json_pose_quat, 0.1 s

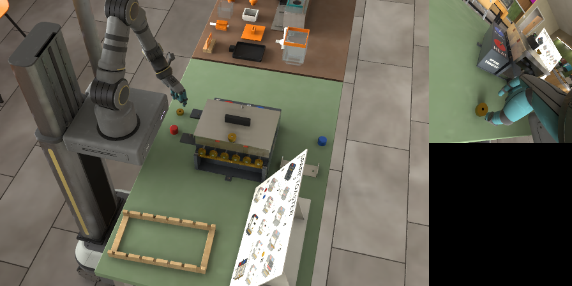R 190 250 73, 0 -1 -100, 87 -50 1, 28, tips 13 12 105, 13 67 106, 5 37 62. Base. Camera 730 -1027 1458, -19 61 -77, 96 27 -3
{"arm": {"position": [0.190, 0.250, 0.073], "rotation": [0.004, 0.865, 0.501, 0.000], "gripper": 0.028, "thumb": [0.013, 0.012, 0.105], "index": [0.013, 0.067, 0.106], "middle": [0.005, 0.037, 0.062]}, "base": [0.000, 0.000, 0.000]}

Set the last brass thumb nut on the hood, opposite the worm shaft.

{"arm": {"position": [0.190, 0.249, 0.044], "rotation": [0.000, 0.865, 0.502, 0.000], "thumb": [0.013, 0.011, 0.105], "index": [0.013, 0.067, 0.105]}}
